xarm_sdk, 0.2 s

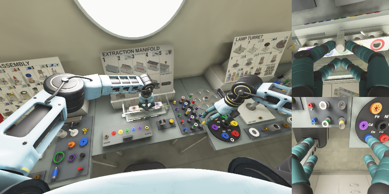R 324 -374 204, -7 -1 -100, 11 -99 0, 90, tips 19 -52 131, 19 54 131, -19 54 131, -19 -53 131. L 484 -45 108, 7 -3 -100, 7 100 -2, 14, tips 19 15 131, 19 -15 131, -19 -6 131, -19 9 131. Base. Head -5 55. Camera 124 -9 716, 57 -5 -82, -9 -100 0
right.set_servo_cartesian([324.3, -374.3, 203.8, -180.0, 3.8, 6.1])
right.set_gripper_position(684)
right.move_thumb(18.6, -52.4, 131.4)
right.move_index(18.6, 53.7, 131.5)
right.move_middle(-18.6, 53.7, 131.5)
right.move_ring(-18.6, -53.3, 131.5)
left.set_servo_cartesian([484.5, -44.9, 107.8, -178.6, 4.1, 176.3])
left.set_gripper_position(105)
left.move_thumb(18.7, 14.7, 130.8)
left.move_index(18.6, -15.2, 130.9)
left.move_middle(-18.6, -5.8, 131.1)
left.move_ring(-18.6, 8.5, 130.9)
base.move(0.0, 0.0, 0.0)
head.move(-5.1, 55.1)

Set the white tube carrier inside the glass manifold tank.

right.set_servo_cartesian([326.1, -378.7, 162.1, -180.0, 11.0, 6.1])
right.set_gripper_position(532)
right.move_thumb(18.6, -41.4, 131.4)
right.move_index(18.6, 42.7, 131.5)
right.move_middle(-18.6, 42.7, 131.5)
right.move_ring(-18.6, -42.3, 131.5)
left.set_servo_cartesian([484.9, -44.9, 118.0, -178.6, 4.1, 176.3])
left.set_gripper_position(242)
left.move_thumb(18.7, 26.7, 130.8)
left.move_index(18.6, -27.2, 131.0)
left.move_middle(-18.6, -22.8, 131.1)
left.move_ring(-18.6, 22.5, 131.0)
base.move(-0.2, 0.1, 0.0)
head.move(-5.3, 55.0)
